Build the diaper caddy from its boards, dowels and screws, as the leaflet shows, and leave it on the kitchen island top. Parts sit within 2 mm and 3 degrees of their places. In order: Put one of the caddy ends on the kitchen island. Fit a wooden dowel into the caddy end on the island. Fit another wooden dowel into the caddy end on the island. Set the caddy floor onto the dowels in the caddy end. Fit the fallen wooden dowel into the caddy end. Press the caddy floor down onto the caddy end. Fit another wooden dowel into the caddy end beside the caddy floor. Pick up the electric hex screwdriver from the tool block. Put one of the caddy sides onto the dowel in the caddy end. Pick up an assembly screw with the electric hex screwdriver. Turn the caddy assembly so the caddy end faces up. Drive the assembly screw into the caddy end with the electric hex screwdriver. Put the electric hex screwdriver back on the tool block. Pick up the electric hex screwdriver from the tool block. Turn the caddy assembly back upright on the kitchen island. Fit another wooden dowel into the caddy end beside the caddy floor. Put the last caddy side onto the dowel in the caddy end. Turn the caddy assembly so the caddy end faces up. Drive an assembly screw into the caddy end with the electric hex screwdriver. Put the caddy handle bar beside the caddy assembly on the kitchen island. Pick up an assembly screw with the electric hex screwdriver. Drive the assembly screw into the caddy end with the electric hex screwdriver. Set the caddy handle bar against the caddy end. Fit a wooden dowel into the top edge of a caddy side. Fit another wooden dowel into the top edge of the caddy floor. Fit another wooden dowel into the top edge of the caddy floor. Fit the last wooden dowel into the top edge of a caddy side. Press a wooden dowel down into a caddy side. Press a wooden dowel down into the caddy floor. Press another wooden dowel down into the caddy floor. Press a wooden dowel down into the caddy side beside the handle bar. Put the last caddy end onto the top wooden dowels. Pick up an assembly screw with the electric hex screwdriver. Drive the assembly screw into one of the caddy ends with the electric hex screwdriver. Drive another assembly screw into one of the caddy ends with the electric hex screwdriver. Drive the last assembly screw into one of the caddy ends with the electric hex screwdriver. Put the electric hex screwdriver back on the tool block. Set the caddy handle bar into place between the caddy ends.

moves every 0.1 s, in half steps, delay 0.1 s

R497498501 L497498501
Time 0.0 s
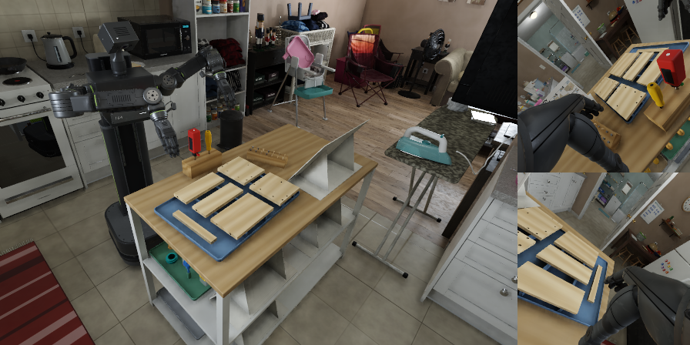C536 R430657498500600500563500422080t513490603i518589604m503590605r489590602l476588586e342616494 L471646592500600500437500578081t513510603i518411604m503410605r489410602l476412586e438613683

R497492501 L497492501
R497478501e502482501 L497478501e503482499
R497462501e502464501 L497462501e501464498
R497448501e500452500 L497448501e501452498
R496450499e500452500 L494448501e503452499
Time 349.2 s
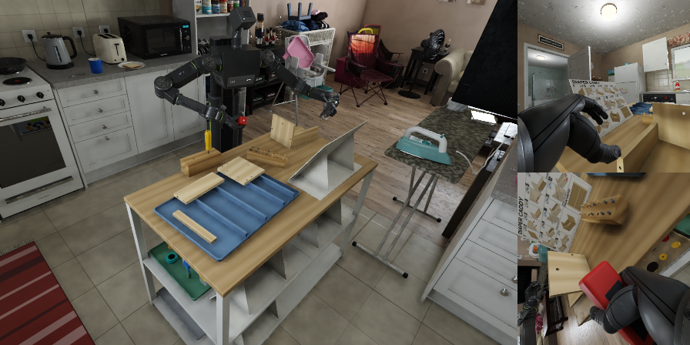C536 R498687638582495557542573446006t518525601i514549600m504538596r488542598l474553592e383649643 L612677662444563446482554582044t513489605i520432605m505433605r491467555l482467550e586670760

R522470462481502489500 L426446488492534427500e519470508
R521470463479502488500 L410458479493538429500
R520470460479504488500 L398472468493542432500
R519470462479504488500 L390480458492544434500
R522470462481504489500 L386490448489544434500
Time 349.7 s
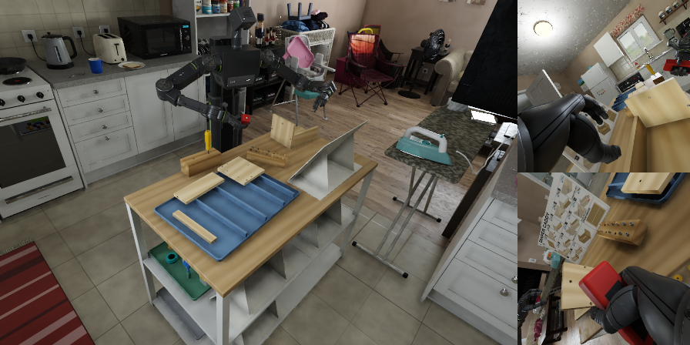C536 R503681629583497556547560435006t518524601i514549600m504538596r488542598l474553592e386652642 L595670657471584454534554577044t513489605i520432605m505433605r491467555l482467550e589665759

R522470462481504489500 L383498441489544434500
R522470462481504489500 L383502434486542432500
R519470462480504491500 L385502428483542433500
R521472463480504491500 L388500423482540431500
R521470463480504491500 L391500422479538432500
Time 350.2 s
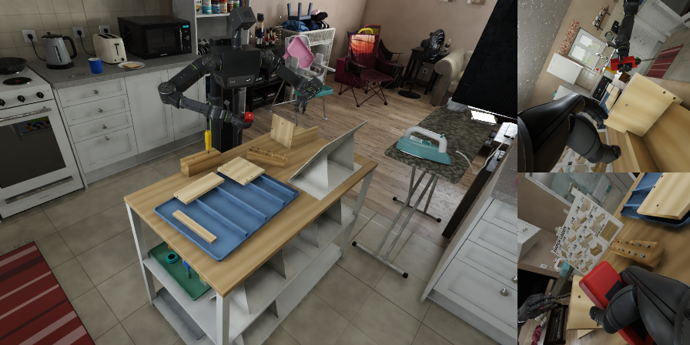C536 R508675620584499555549546426006t518524601i514549600m504538596r488542598l474553592e390656640 L571670642500587450578531554044t513489605i520432605m505433605r491467555l482467550e588666743

R521470463481504489500 L394500424476536432500
R521470463479504488500 L399500428473536433500
R521470463479504488500 L405500434473536433500
R522470462481504489500 L410502440472536432500
R522470462481504489500 L416506449471538433500
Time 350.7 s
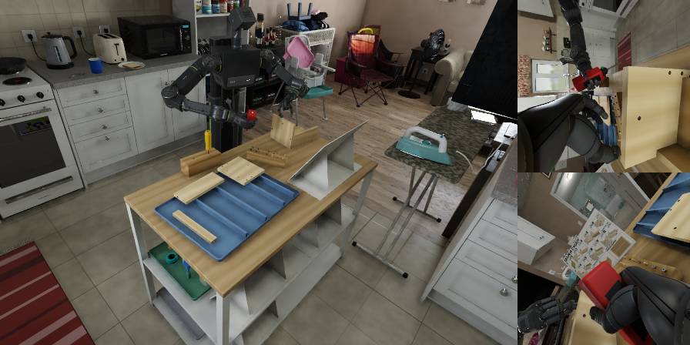C536 R513670612585499553551530419006t518524601i514549600m504538596r488542598l474553592e395661639 L551670626525569432596494528044t513489605i520432605m505433605r491467555l482467550e583665725

R523470463481504489500e536520491 L422510458472538435500
R522470464481504489500e536520491 L431514467472540435500
R522468464478504490500e537522492 L437518476474540436500
R522470464480504491500e541524494 L441522483473544437500
R522470464480504491500e543524494 L445526491474544439500
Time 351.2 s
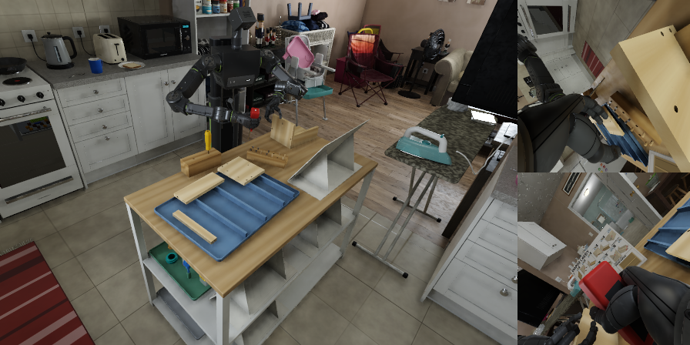C536 R518664603586500551551513415006t518524601i514549600m504538596r488542598l474553592e403666638 L536673617528540413587451506044t513489605i520432605m505433605r491467555l482467550e579664717

R522470464481504489500e546522493 L450528499474546439500
R522470464481504489500e548522494 L454528507474546439500
R523470463479504488500e551520494 L455524513473548440500
R522470464481504489500 L453520519475546441500
R520472470482502490500 L455510520476542450500
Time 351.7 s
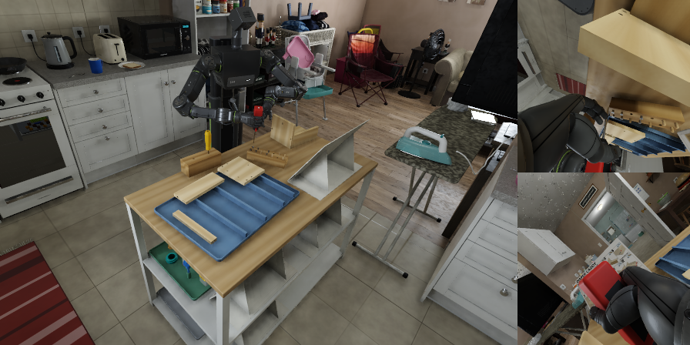C536 R522658594587500549549496413006t518524601i514549600m504538596r488542598l474553592e413671636 L525678618507512401556418494044t513489605i520432605m505433605r491467555l482467550e579663716

R517478475486502493500 L459500518478534458500
R513482482489502495500 L468494514483526471500
R508488488492502497500 L475492512488518479500
R505490496
hold
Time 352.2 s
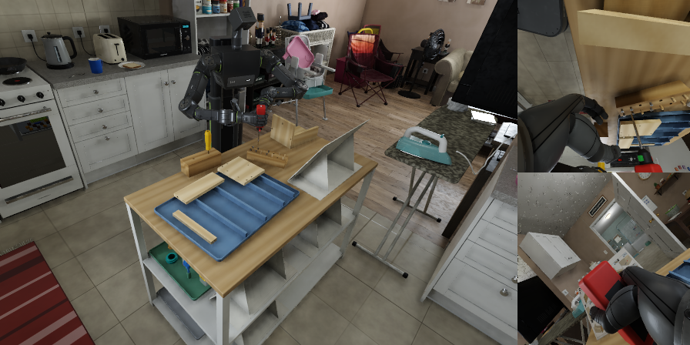C536 R525655590587500548548488413006t518524601i514549600m504538596r488542598l474553592e419673636 L518677620490501401535407496044t513489605i520432605m505433605r491467555l482467550e579662715

hold
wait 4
R502496504
hold
hold
hold
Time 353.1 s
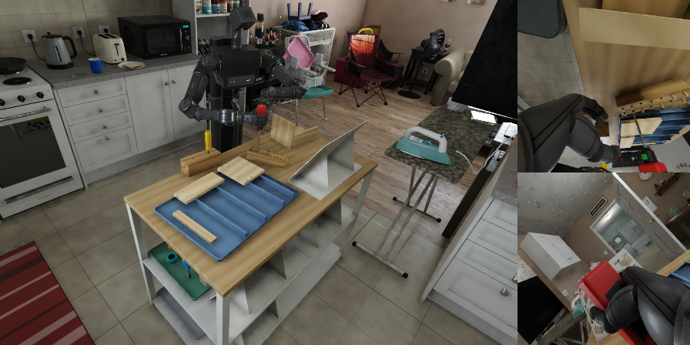C536 R526654590588500548548488413006t518524601i514549600m504538596r488542598l474553592e419672636 L518677620490501401535406496044t513489605i520432605m505433605r491467555l482467550e579662715

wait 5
R499506504497500501500
R500514507494500501500
R500518507493500500500
R502518508494500501500
R501514506
R499510504
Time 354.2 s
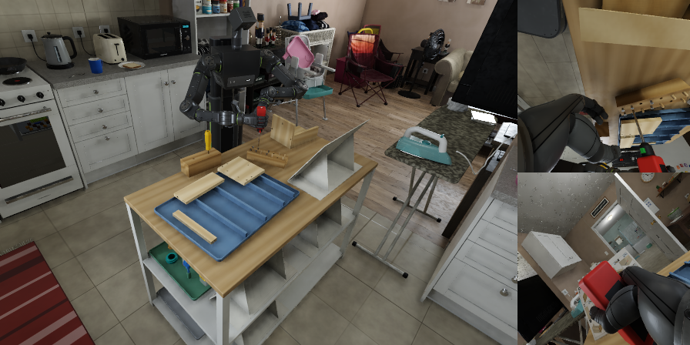C536 R526658591588502548548485414006t518524601i514549600m504538596r488542598l474553592e420675637 L518677620490501401535406496044t513489605i520432605m505433605r491467555l482467550e579662715

R499508504
R501506503
R501506503
R501506503
R501508503 L501498503
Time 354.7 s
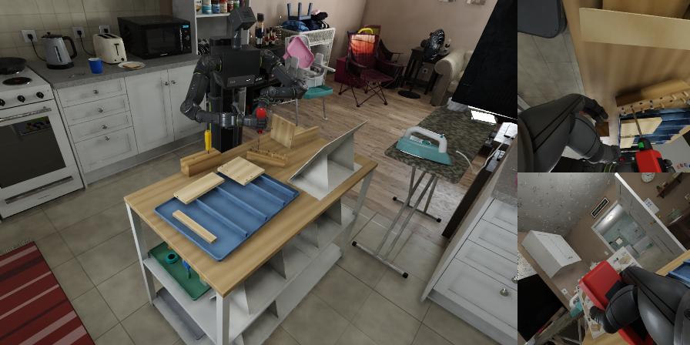C536 R526660591588502548548485414006t518525601i514549600m504538596r488542598l474553592e421676638 L518677620490500401535406496044t513489605i520432605m505433605r491467555l482467550e579662715

hold
R499510502
R499506502500500500500
Rm502492494
Ri503484492m502492493
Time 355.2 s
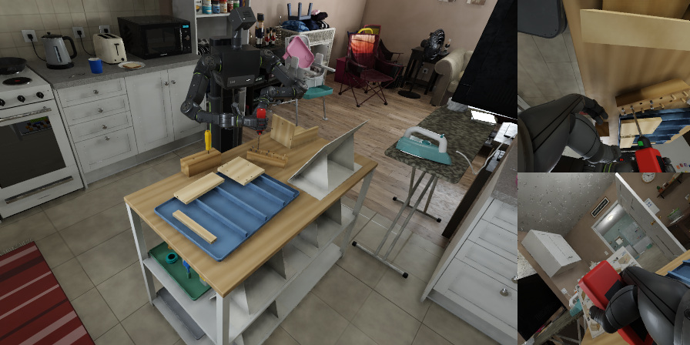C536 R526660591588503548548484414006t519525601i514549600m504538596r488542598l474553592e421676638 L518677620490500401535406496044t513489605i520432605m505433605r491467555l482467550e579662715

Rm502492492
Rm503492492
hold
Ri503485492m503492492
hold
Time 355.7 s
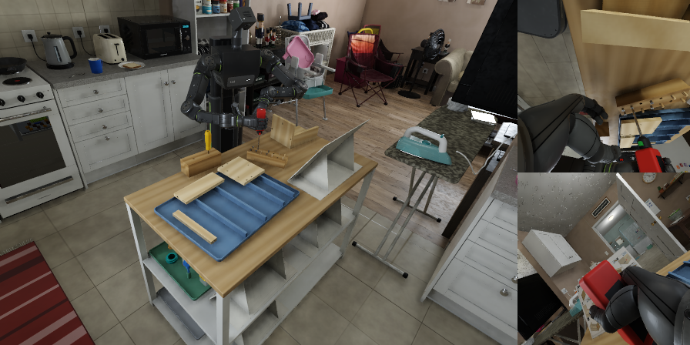C536 R526660591588503548548484414005t519525601i514549599m504538595r488542598l474553592e421676638 L518677620490500401535406496044t513489605i520432605m505433605r491467555l482467550e579662715

hold
hold
hold
R501502503
R498502503
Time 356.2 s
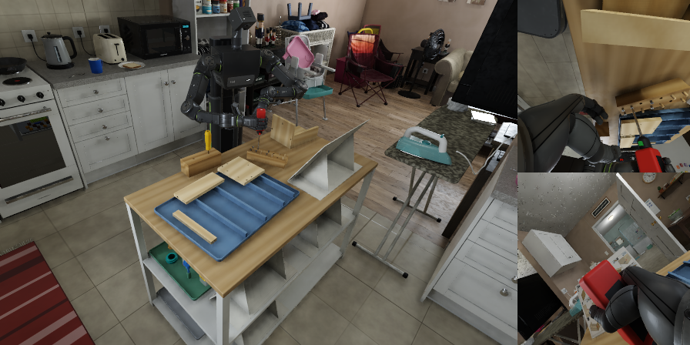C536 R526660591588503548548484414005t519525601i515548597m504538595r488542598l474553592e421676638 L518677620490500401535406496044t513489605i520432605m505433605r491467555l482467550e579662715

R498500503
R499498504
R501498506
hold
R503496502
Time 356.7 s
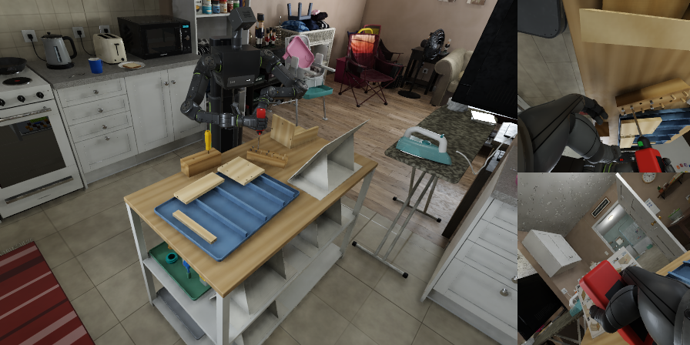C536 R526660591588503548548484414005t519525601i515548597m504538595r488542598l474553592e421676638 L518677620490501401535406496044t513489605i520432605m505433605r491467555l482467550e579662715

R502496501
R500494500
R497494501
hold
R498498503
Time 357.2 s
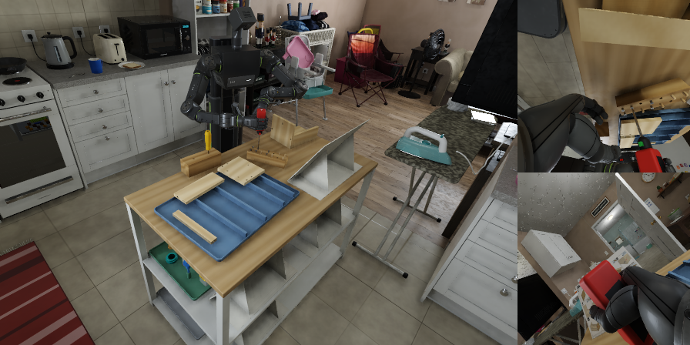C536 R526660590588502548548485414005t519525601i515548597m504538595r488542598l474553592e421676638 L518677620490501401535406496044t513489605i520432605m505433605r491467555l482467550e579662715

R499502504
R499506504
R501506503
hold
R502504501
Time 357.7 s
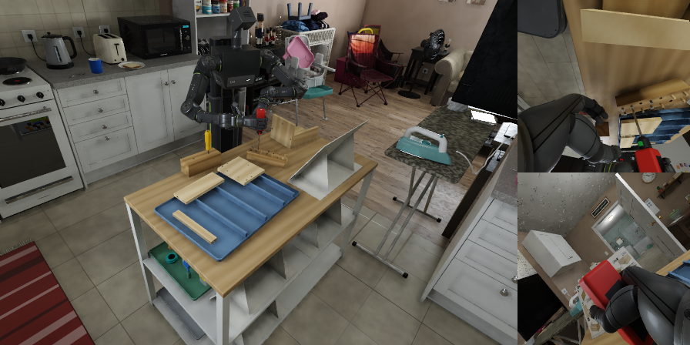C536 R525660591588502548548484414005t519525601i515548597m504538595r488542598l474553592e421676638 L518677621490500401535406496044t513489605i520432605m505433605r491467555l482467550e579662715

R500502500
R499500502
R496500502
R497496505
R495496507
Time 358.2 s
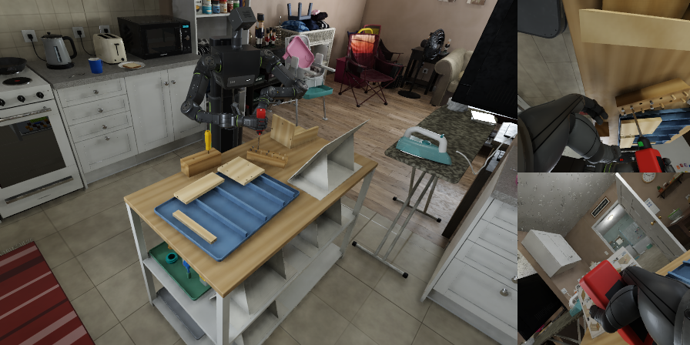C536 R525660590588502548548484414004t519525601i515548597m504538595r488542598l474553592e421676638 L518677620490501401535406496044t513489605i520432605m505433605r491467555l482467550e579662715

R497496508
R500496507
R502496508
R501498506
R499500504
